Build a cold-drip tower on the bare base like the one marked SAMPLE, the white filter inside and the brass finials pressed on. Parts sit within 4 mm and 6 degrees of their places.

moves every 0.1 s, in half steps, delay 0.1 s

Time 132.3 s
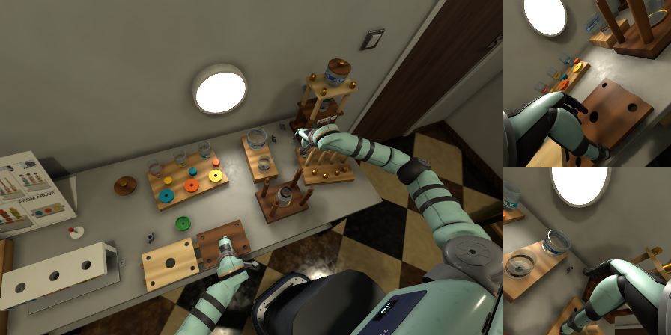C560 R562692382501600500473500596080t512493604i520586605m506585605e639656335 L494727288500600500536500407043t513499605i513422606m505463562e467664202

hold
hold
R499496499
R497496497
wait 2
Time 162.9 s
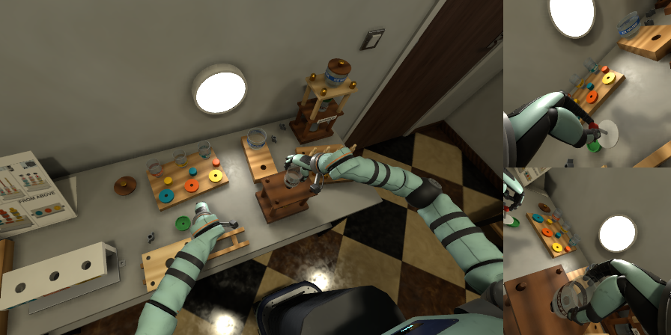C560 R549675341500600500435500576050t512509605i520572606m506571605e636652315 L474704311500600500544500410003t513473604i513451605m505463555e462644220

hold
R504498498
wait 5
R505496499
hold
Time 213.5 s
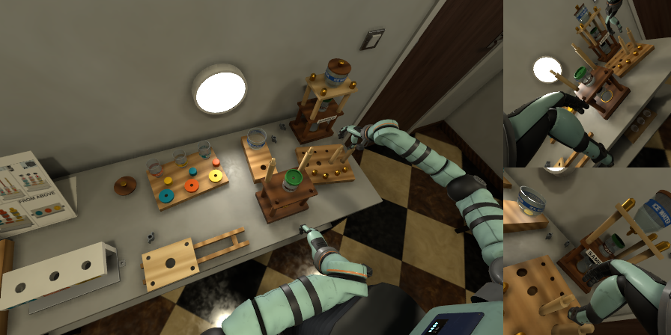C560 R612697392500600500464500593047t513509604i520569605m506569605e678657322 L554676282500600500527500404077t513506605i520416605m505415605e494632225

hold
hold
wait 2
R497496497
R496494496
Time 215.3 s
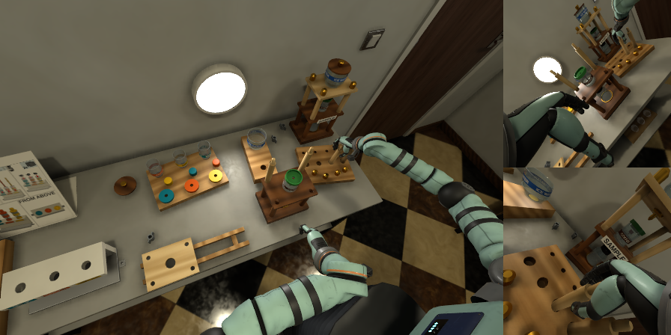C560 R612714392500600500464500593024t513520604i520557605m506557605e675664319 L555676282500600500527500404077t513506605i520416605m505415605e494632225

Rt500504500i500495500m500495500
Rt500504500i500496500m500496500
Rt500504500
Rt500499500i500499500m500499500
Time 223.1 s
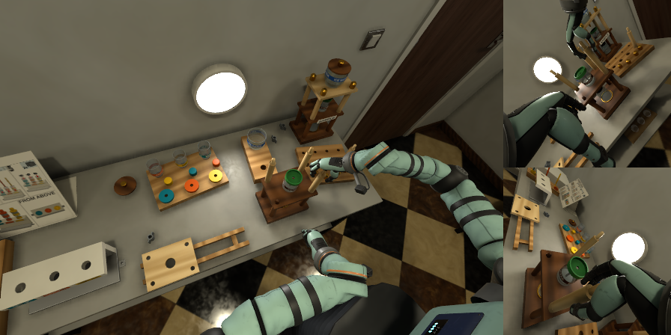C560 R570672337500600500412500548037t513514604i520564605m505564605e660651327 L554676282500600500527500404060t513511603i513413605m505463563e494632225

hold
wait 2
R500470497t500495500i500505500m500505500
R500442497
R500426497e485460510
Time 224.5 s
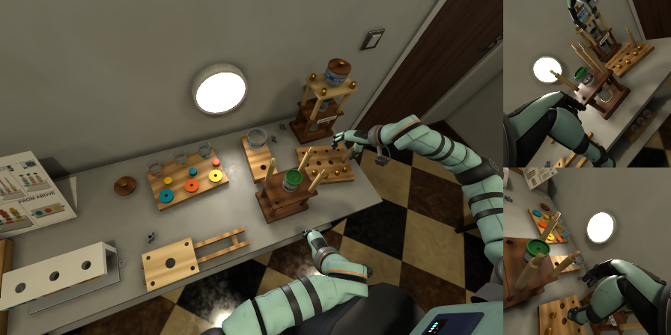C560 R592661359500600499433500575048t512509604i520569605m505569605e675640327 L555676282500600500527500404060t513511603i513413605m505463563e494632225

R569532564500532500500e538516487
R569530564503532500500
R570530565501530499500
R569530567501530499500
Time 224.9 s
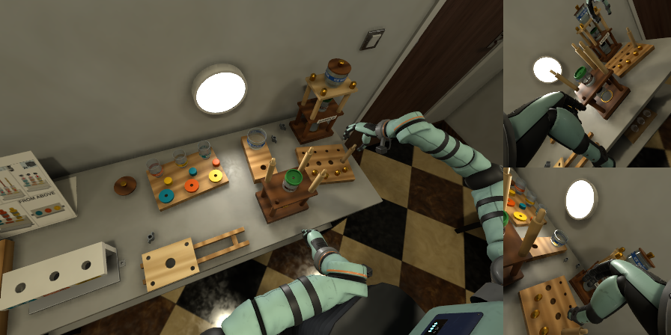C560 R606667373500600499450500587048t512509604i520569605m505569605e683643324 L555676282500600500527500404060t513511603i513413605m505463563e494632225

R569532567501530499500
R567536563501530499500
R563542558503528500500
R552558550503524500500
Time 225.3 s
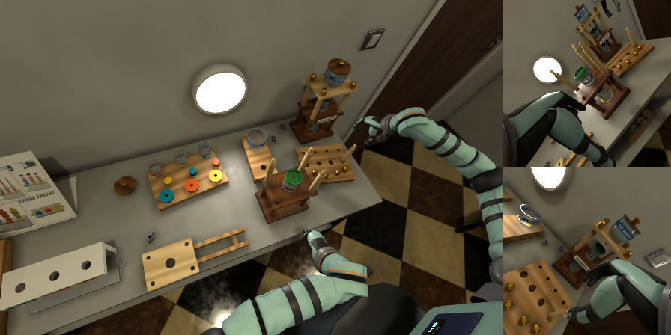C560 R621676387500600500471500596048t512509604i520569605m505569605e687645322 L555676282500600500527500404060t513511603i513413605m505463563e494632225

R540574539501520499500
R524574524501512499500
R511564508
R503544500501502501500
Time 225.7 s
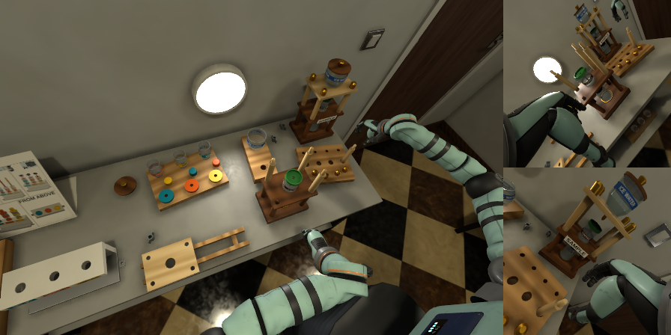C560 R627692394500600500480500598048t512509604i520570605m505569605e687652320 L555676282500600500527500404060t513511603i513413605m505463563e494632225

R500522497
R499510496
R500504497
R500500497
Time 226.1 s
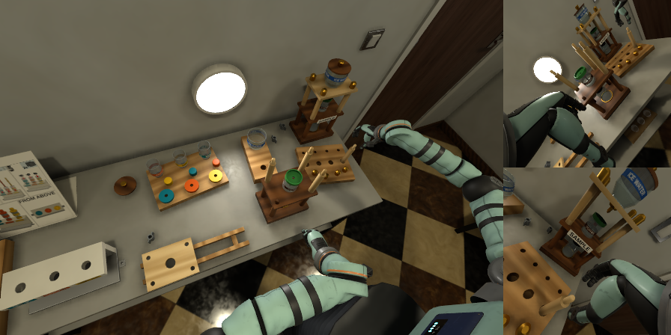C560 R627697394500600500481500598048t512509604i520570605m505569605e686653320 L555676282500600500527500404060t513511603i513413605m505463563e494632225

hold
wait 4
R497494497
hold
hold
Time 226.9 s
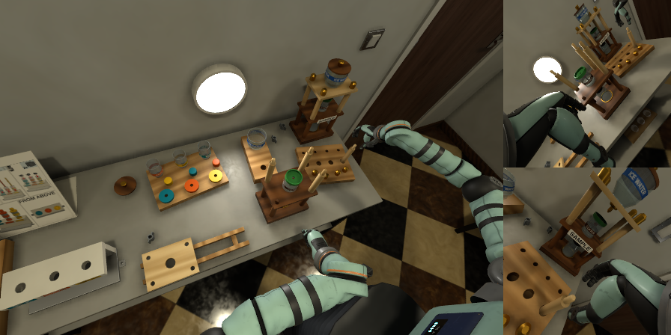C560 R627697394500600500481500598048t512509604i520570605m505569605e686654320 L555676282500600500527500404060t513511603i513413605m505463563e494632225

hold
R501520496t500506500i500495500m500495500
R500546494
R499558496t500506500i500495500m500495500
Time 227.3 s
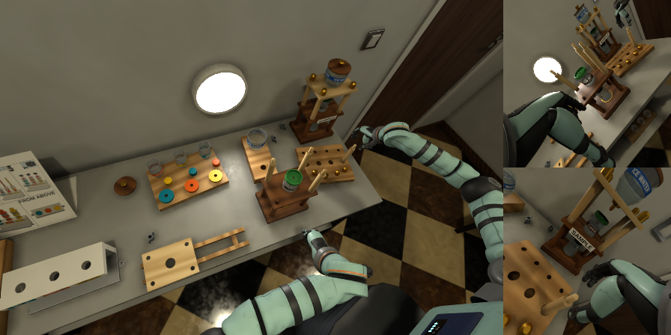C560 R627702394500600500481500598041t512512605i520566605m505566605e686656319 L555676282500600500527500404060t513511603i513413605m505463563e494632225

R500558497t500505500i500495500m500495500
R500546497t500504500i500495500m500495500
R500532497t500504500i500495500m500495500
R499516496t500504500i500495500m500495500
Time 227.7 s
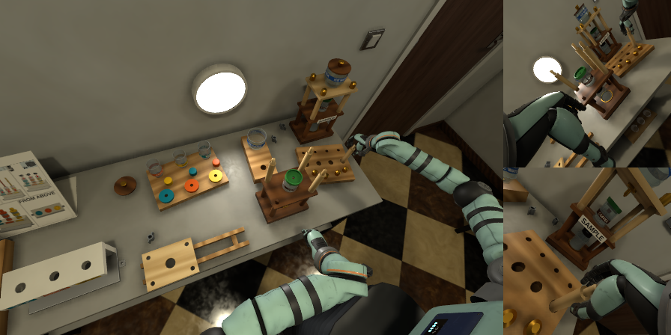C560 R627713394500600500481500598030t513517605i520561605m505561605e684661318 L555676282500600500527500404060t513511603i513413605m505463563e494632225

Rt500504500i500495500m500495500
Rt500504500i500495500m500495500
Rt500504500i500494500m500495500
Rt500505500m500496500
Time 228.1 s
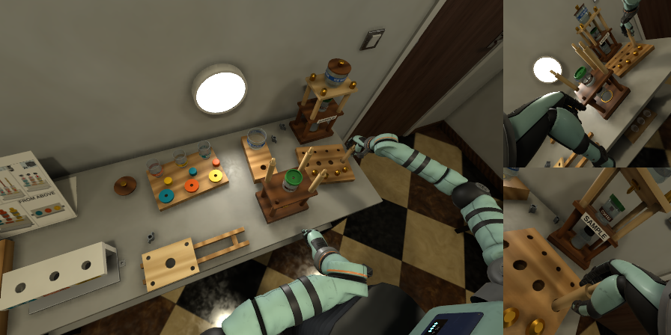C560 R627714394500600500481500598019t513522605i520554606m505554606e684662318 L555676282500600500527500404060t513511603i513413605m505463563e494632225

Rt500505500
Rt500504499i499498499m500498499
Rt501510497i499495498m500495497
Rt501516494i499492497m500492496
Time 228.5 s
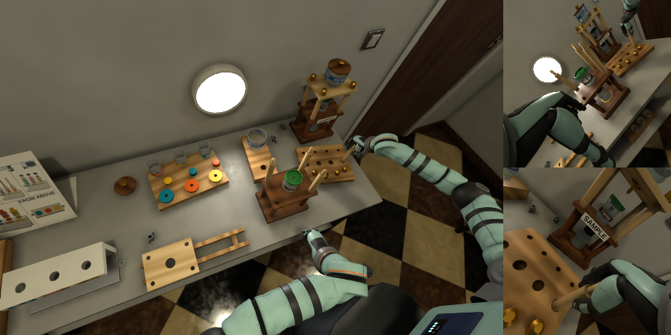C560 R627714394500600500481500598016t513524605i520552605m505553605e684662318 L555676282500600500527500404060t513511603i513413605m505463563e494632225

Rt501515495
Rt501515495i499492498m499492497
hold
hold
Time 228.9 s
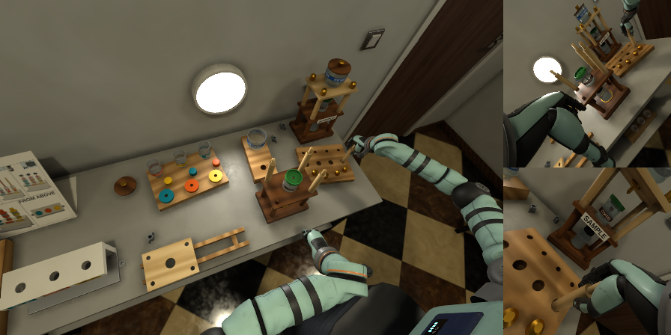C560 R627714394500600500481500598014t513525604i520552605m505552605e684662318 L555676282500600500527500404060t513511603i513413605m505463563e494632225

R500472497
R500448497
R500430497
R500416497
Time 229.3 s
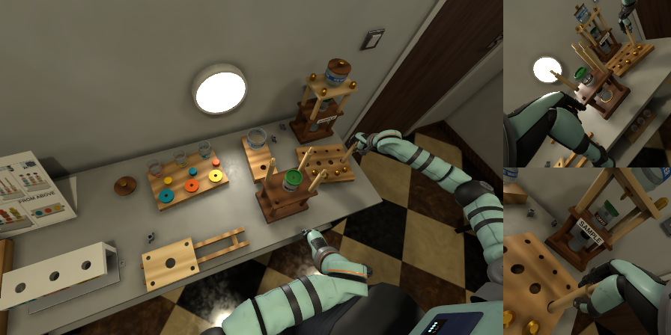C560 R627703394500600501481499598014t513525604i521551605m505553605e686658319 L555676282500600500527500404060t513511603i513413605m505463563e494632225

R499402496
R497390497
R499386499
R500386497
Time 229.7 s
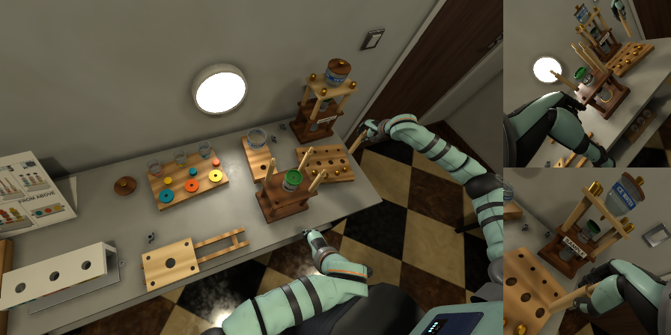C560 R627679394499600501481499598014t513525604i521551605m505553605e687648321 L555676282500600500527500404060t513511603i513413605m505463563e494632225

R499388496
R493388493499498499500
R481392485499496499500
R466400472500492500500
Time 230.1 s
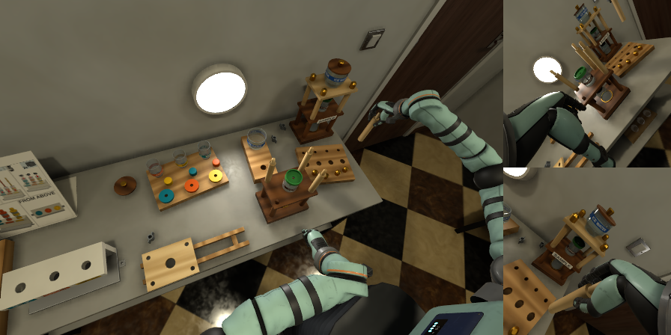C560 R624656392500600500479500598014t513525604i521551605m505553605e684637324 L555676282500600500527500404060t513511603i513413605m505463563e494632225

R446420456500486500500
R430442443500480500500
R421466435500476500500
R416486432500476500500
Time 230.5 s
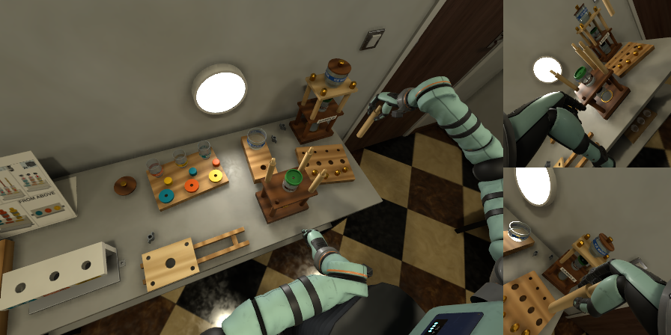C560 R611646381500600500466500594014t513525604i521551605m505553605e678632326 L555676282500600500527500404060t513511603i513413605m505463563e494632225

R414496431500476500500
R414496431500476500500
R414496431499476501500t500514495i498492497
R413496429499476501500
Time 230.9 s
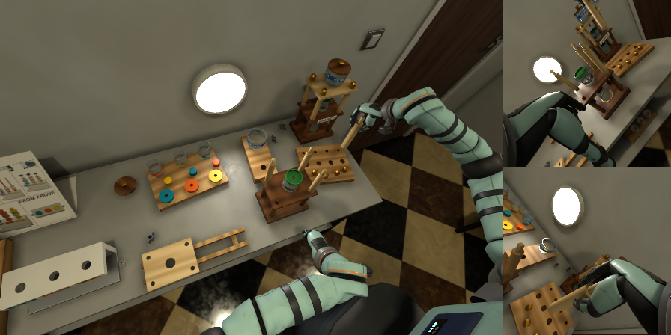C560 R591646367501600500449500586014t513525604i520551605m505553605e669633329 L555676282500600500527500404060t513511603i513413605m505463563e494632225

R413498429500476500500
R414498431500474500500e431510505
R414496431499476501500e429512501
R414496431499476501500
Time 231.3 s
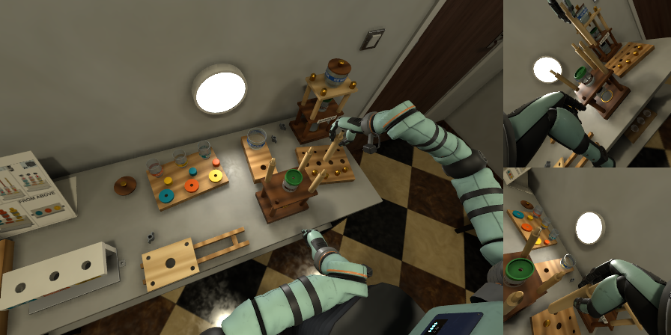C560 R570646350501600500433500574014t513525604i520551605m505552605e654634330 L554676282500600500527500404060t513511603i513413605m505463563e494632225

R416498432500476500500
R414498431500476500500
R414498431499476501500
R417502431499476501500
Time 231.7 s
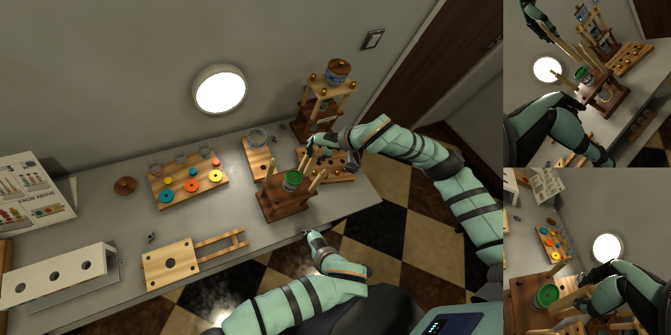C560 R553646337501600500422501562014t513525604i520551605m505552605e638633328 L554676282500600500527500404060t513511603i513413605m505463563e494631225

R423520436501476501500e432524478
R431542444500480503500e440540475
R454560461499486501500
R478566479
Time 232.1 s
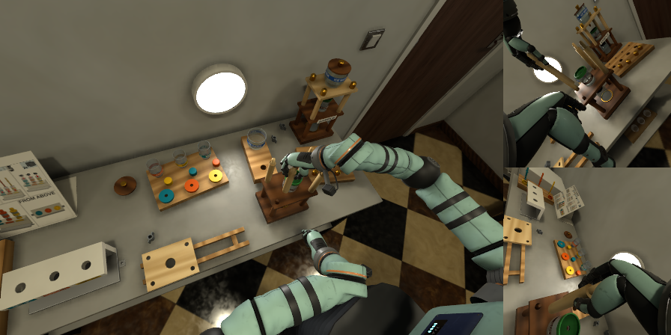C560 R537657325501600500413501549014t513525604i520551605m505552605e626640323 L554676281500600500527500404060t513511603i513413605m505463563e494631225

R496552490
R501530496501498501500
R503514497
R501506499
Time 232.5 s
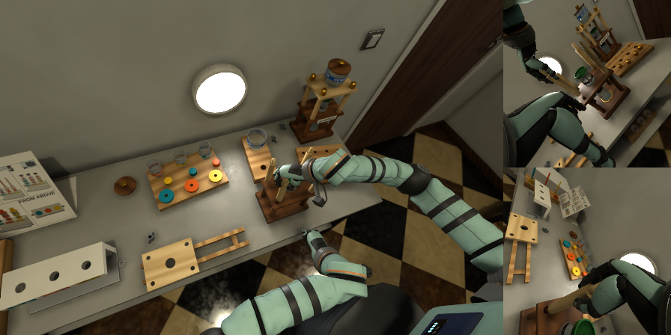C560 R537664324501600500412500548014t513525604i520551605m505552605e626645322 L554676282500600500527500404060t513511603i513413605m505463563e494631225

hold
hold
hold
R504496499
hold
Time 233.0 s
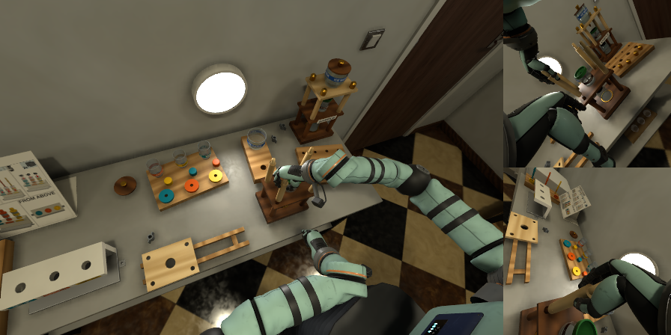C560 R537664324501600500413500548014t513525604i520551605m505552605e626645322 L554676282500600500527500404060t513511603i513413605m505463563e494632225

R501504499
R501516499
R501522499t500514496
R501518499
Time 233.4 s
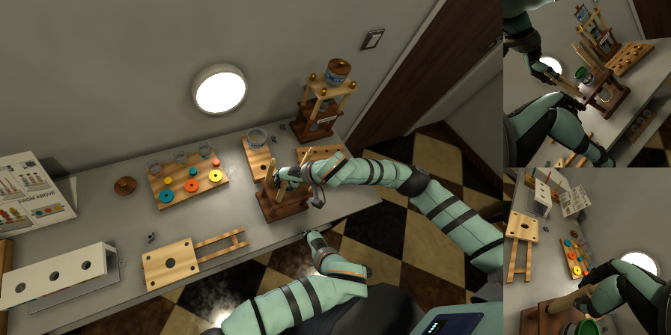C560 R536667324501600500413500549014t512525604i520551605m505552605e627648322 L554676282500600500527500404060t513511603i513413605m505463563e494632225

R503514497
R504514496
R506512497
R504506499
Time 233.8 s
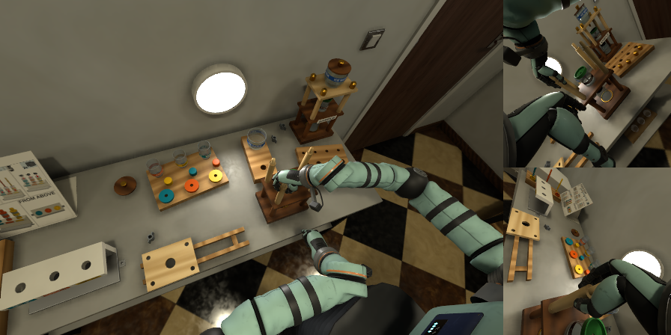C560 R537671324501600500413500548014t512524604i520551605m505552605e628650322 L554676282500600500527500404060t513511603i513413605m505463563e494632225

R503502500
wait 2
Rt500508498i499496499m500496499
Rt500501500i500499500m500499500
Rt500499500i500501500m500501500
Rt500498500i500502500m500502500
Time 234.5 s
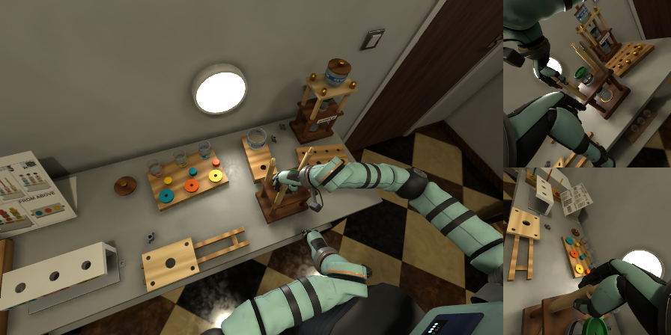C560 R537672324501600500413500548016t512523604i520551605m504553605e628650322 L554676282500600500527500404060t513511603i513413605m505463563e494632225

Rt500498500i500503500m500503500
Rt500498500i500503500m500503500
Rt500492500i500510500m500509500
Rt501493500i500510500m500509500
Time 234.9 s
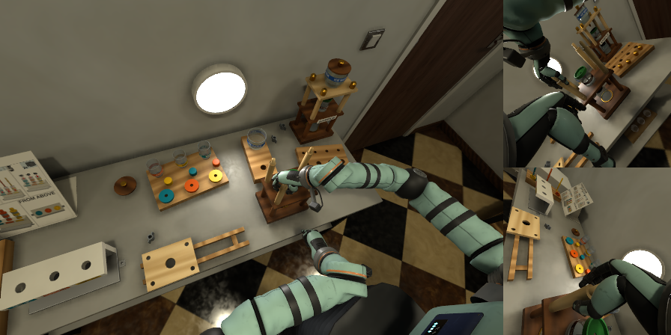C560 R537672324501600500413500548027t512518604i520558605m505559605e628650322 L554676282500600500527500404060t513511603i513413605m505463563e494632225

Ri500509500m501507500
hold
hold
Rm500501500
hold
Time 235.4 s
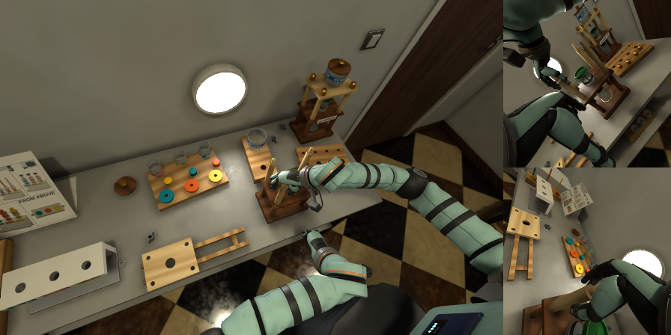C560 R537672324501600500413500548038t513514604i520564605m505565605e628650322 L554676282500600500527500404060t513511603i513413605m505463563e494632225

hold
hold
hold
R504498499
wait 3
R501470499t500499500i500501500m500501500 L477508495t500495501i500505500
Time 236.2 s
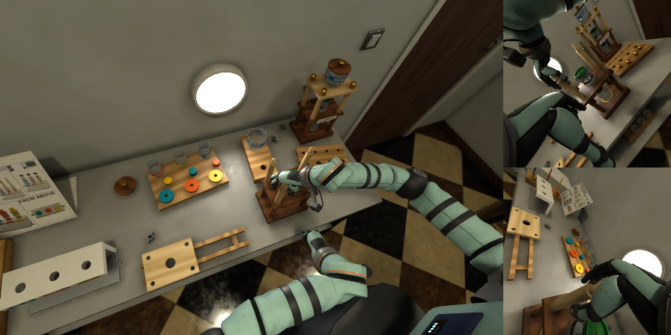C560 R537672324501600500413500549038t513514604i520565605m505565605e628650322 L554676282500600500527500404060t513511603i513413605m505463563e494632225

R501442499 L449518492500498500500t500489501
R500424497 L426526487t500492501i500505500
R503412497 L411532486500498500500t500494500i500501499
R516404501500504500500 L404536485500498500500t500496500i500498499
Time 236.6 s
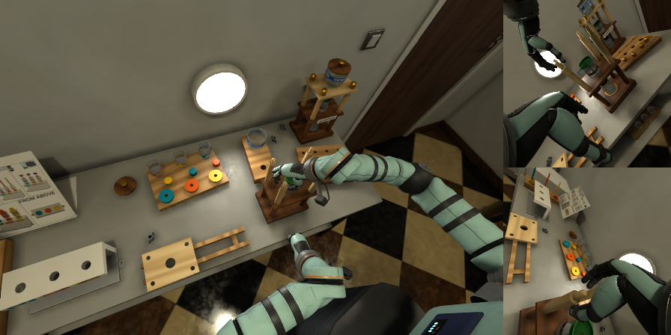C560 R537657325500600500413500548039t512514604i520565605m505566605e626641323 L539682280501600500528500404046t513501604i513422607m505463563e487637209

R534406505500510500500 L405536486501496501500i500497498
R564430512500516500500 L406536487i500497498
R589456520500522500500e567474523 L406536487500498500500i500497498
R604478522499524499500e580486521 L408534489500498500500t500498500i500494498
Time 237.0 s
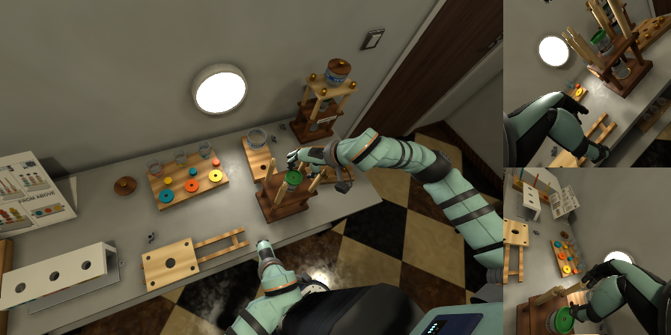C560 R553641328500600501420499560039t512513604i520565605m505566605e635630327 L514692276501600500530500405043t513498604i513423607m505463563e484639191

R608494524499526499500 L408534489t500494501i500498500m500500498
R606504525499528499500 L404536487500496503500t499500500i500497498m500500499
R605512524499526499500 L405536486t500502500
R597528521499524499500 L405536486500496500500m500500501
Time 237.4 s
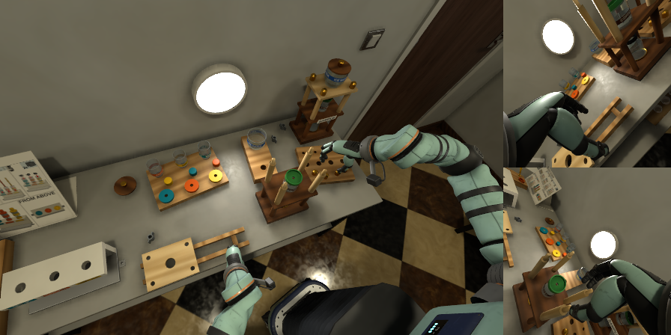C560 R573642333500600500432500573039t512513604i520565605m505566605e656628330 L496699274500600500531500405042t513497605i513421606m505463562e484639181

R587550517499522499500e582524493 L405534486t500501500i500500499
R565574513500518497500e566544492 L405534489t500496500i500503501m501500500
R544592509500512497500e547556489 L405536489501496501500t500501500i500503500
R523602505 L404536487t500501500
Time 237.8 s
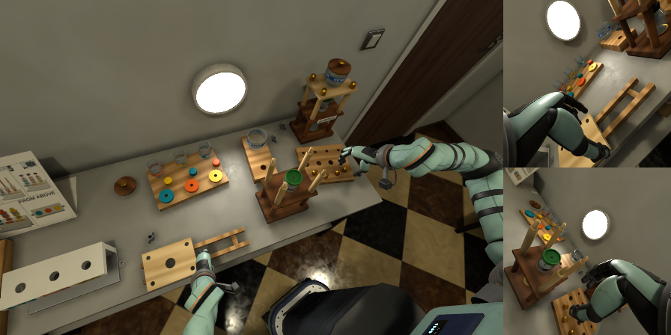C560 R588661336500600500443500582039t512513604i520565605m505566605e671636328 L471709271501600500534500406041t513497605i513423606m506463562e484641179

R508598500 L405534486500498503500
R503582497 L406538487499498501500m499500500
R503558497 L412540487499496501500
R501530499 L435546490
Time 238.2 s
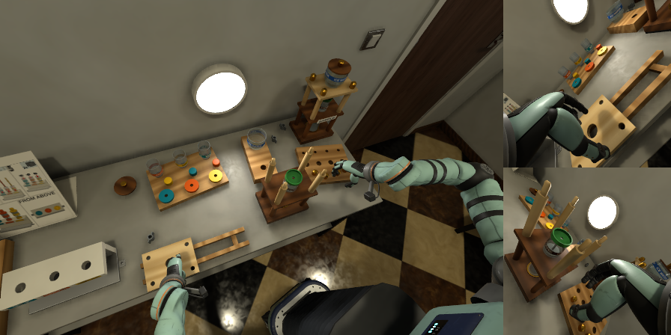C560 R588676336501600500443501582039t512513604i520565605m505566605e674647326 L453717269501600500535499406042t513498605i513423605m505463562e485646183

L459550494
L483540497
L497526500
L503512500
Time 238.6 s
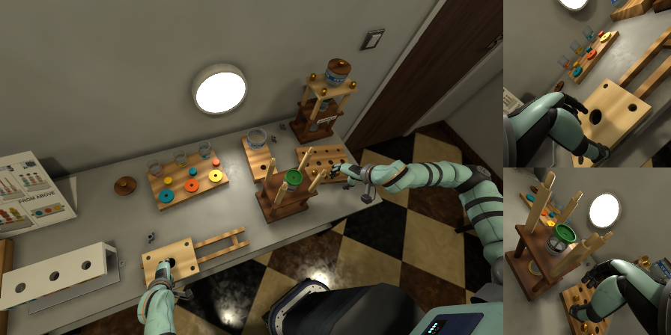C560 R588677336501600500443501582039t512513604i520565605m505566605e674648325 L447726268500600500536499407042t513498605i513423605m505463562e487653187

L503504500
hold
L503498500
hold
hold
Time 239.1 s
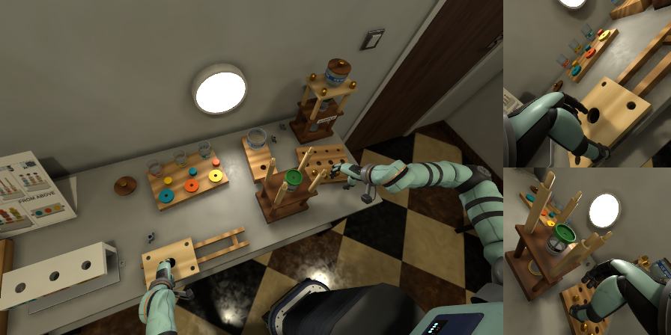C560 R588677336501600500443501582039t512513604i520565605m505566605e674648325 L447727268500600500536500407042t513498605i513423605m505463562e487654188

L504496499
hold
L503508497
L503526497501500501500
L501536499
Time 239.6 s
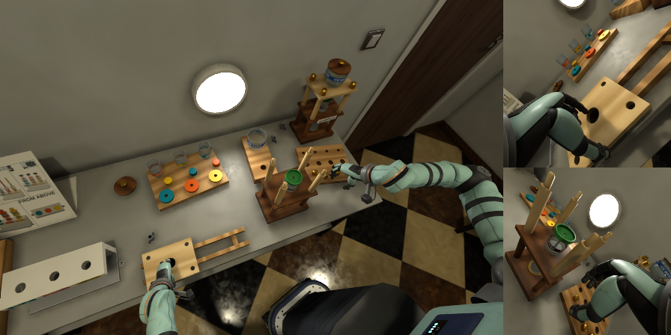C560 R588677336501600500443501582039t512513604i520565605m505566605e674648325 L447730268500600500536500407042t513498605i513423605m505463562e487656188

L501534499
L501522499
hold
hold
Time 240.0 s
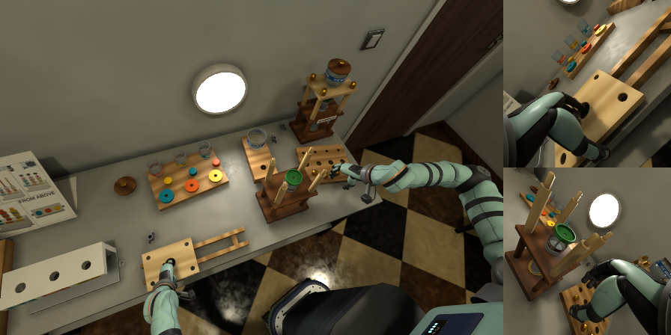C560 R588677336501600500443501582039t512513604i520565605m505566605e674648325 L447736268500600500536500407042t513498605i513423605m505463562e489659190

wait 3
L503496500
hold
L503496500
hold
hold
Lt500496500i500506500
hold
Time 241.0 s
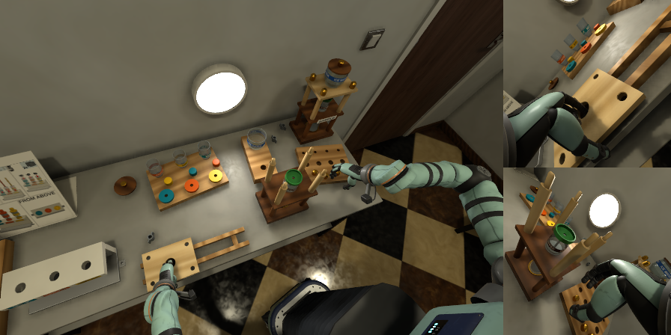C560 R588677336501600500443501582039t512513604i520565605m505566605e674648325 L447736268500600500536500407042t513498605i513424605m505463562e489659190

Li500506500
Lt500497500i500506500
Lt500497500i500505500
Li500505500
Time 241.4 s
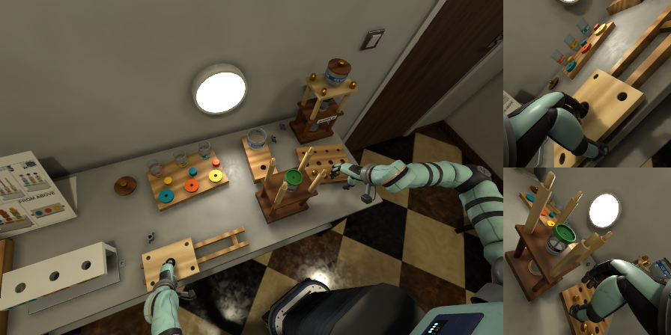C560 R588677336501600500443501582039t512513604i520565605m505566605e674648325 L447736268500600500536500407034t513494605i513431605m505463562e489659190

Lt500497500i500505500
Lt500497500i499500500
Lt500501500i500499500
Lt500494499i500507499
Lt501486499i502516498m501500497
Lt501479497i502522495
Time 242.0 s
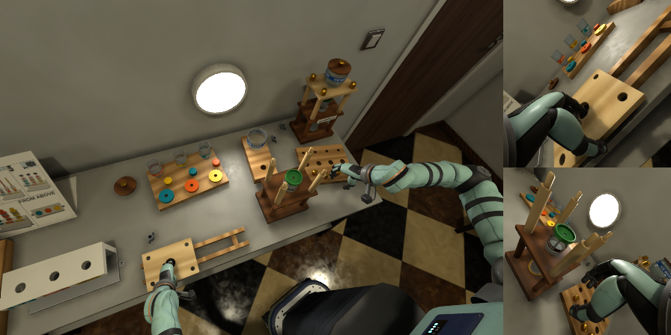C560 R588677336501600500443501582039t512513604i520565605m505566605e674648325 L447736268500600500536500407029t513491604i513435605m505463561e489659190

Li502520496
Lt501477496i502521495m500500497
hold
Lm500500497
Lm500500497
R506506506 L503482500
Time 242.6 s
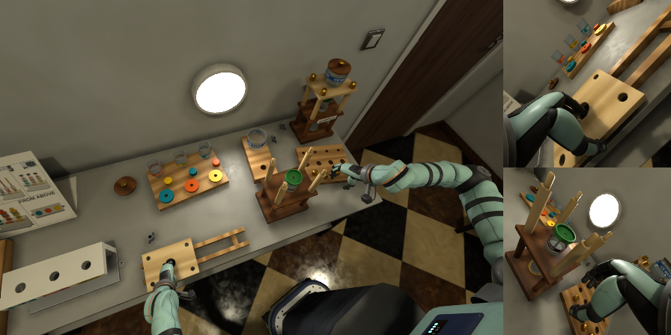C560 R588677336501600500443501582039t512513604i520565605m505566605e674648325 L447736268500600500536500407028t513490604i513436605m506463557e489659190

R510520521500502500500 L503456500
R518532539500504500500 L501428499m500500498
R523546553500506500500 L503402500e481440476
R525554560501506501500 L504390499e481432476
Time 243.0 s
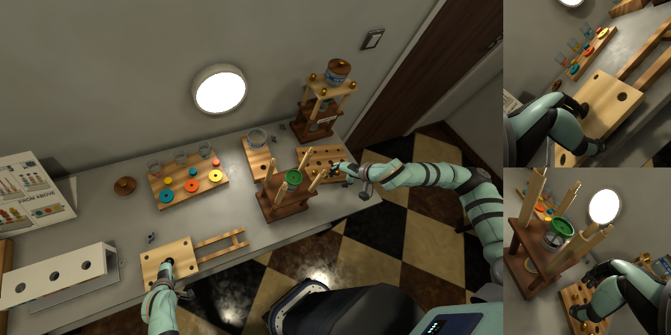C560 R591685344501600499445501583039t512513604i520565605m505566605e678652323 L447722268499600500536500407028t512490604i512436605m506463554e486650186

R526556562501506501500 L504388499501500499500
R528556563501506501500 L501386499
R525556563501506501500 L501386499
R522548555 L501386499
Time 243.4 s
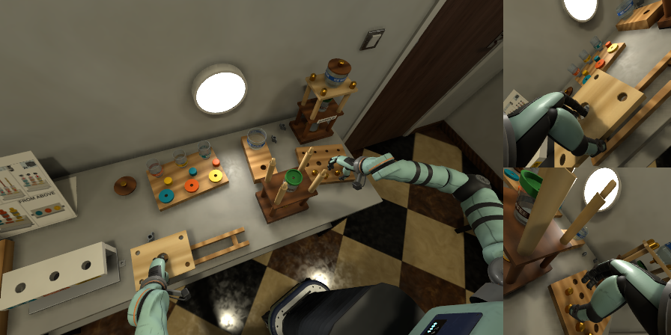C560 R596698358501600499448501586039t512513604i520565605m505566605e681658321 L447699268500600500536501407028t512490604i512436605m506463553e484637181

R519536541500504500500 L503386500
R510522524 L510388504
R506508508 L521392510
L537402519
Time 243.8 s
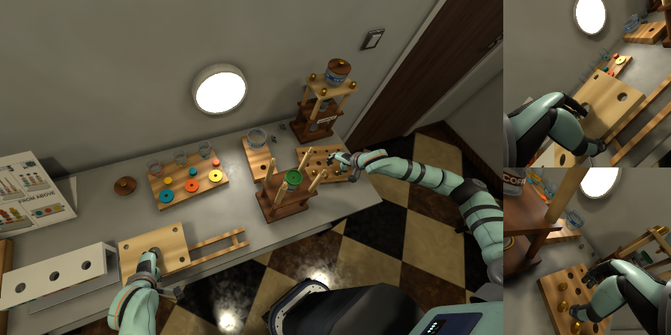C560 R598704365501600499450501587039t512513604i520565605m505566605e681660320 L448678269500600500536501407028t512490604i512436605m506463553e484627179

R501496499 L556414532
L573432543e500472525
L584454548e501474534
L588470552e501486540
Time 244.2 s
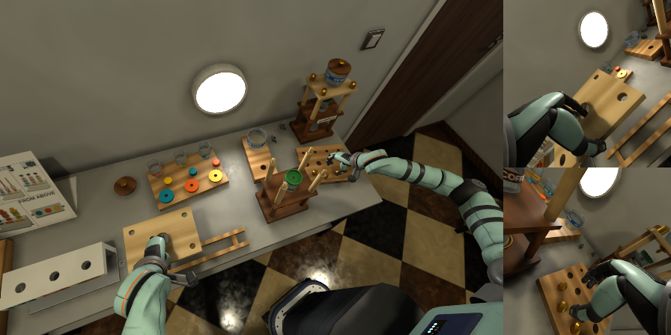C560 R598704365501600499450501587039t512513604i520565605m505566605e681660320 L461662276500600500536501407028t512490604i512436605m506463553e484620183

L591476552
L593480554
L593480554
L593480554
